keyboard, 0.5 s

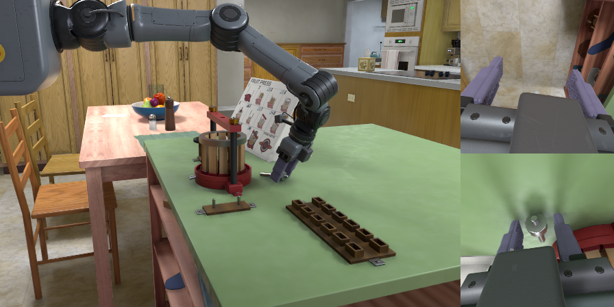R 143 360 1077, -34 90 27, -64 -1 -77, 46. L -702 82 1336, 0 100 0, 99 0 16, 94. Base. Camera 380, 0 27 96, 100 0 0

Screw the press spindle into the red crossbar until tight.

R> f3 x40
